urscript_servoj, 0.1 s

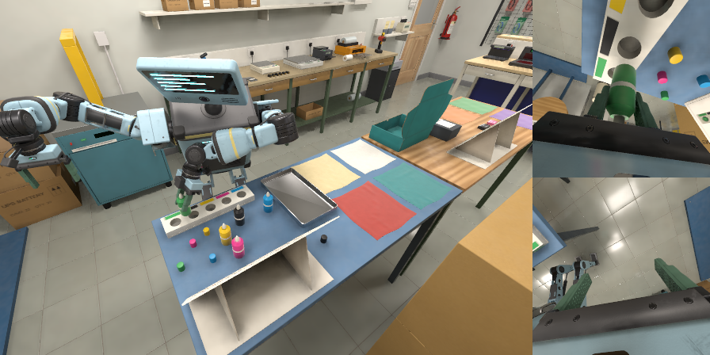R joints 69 119 -23 105 117 -101 3, 302 -560 240, 0 0 -100, 0 -100 0, 110. L joints 142 -2 -99 102 -93 53 46, 403 -187 112, 22 -46 -86, 90 44 0, 39. Torso joints 349. Base. Camera 1089 -61 740, -75 22 -63, 29 96 -1
servoj([1.2087, 2.0799, -0.3995, 1.8389, 2.0451, -1.7604, 0.0491]) # right
rq_move(0) # right
servoj([2.4750, -0.0387, -1.7270, 1.7862, -1.6283, 0.9320, 0.8059]) # left
rq_move(164) # left
set_torso([0.349])
set_base([0.000, 0.000, 0.0000])

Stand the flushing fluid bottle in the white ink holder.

servoj([2.4625, -0.0898, -1.7228, 1.7179, -1.6193, 0.9370, 0.7853]) # left
rq_move(177) # left
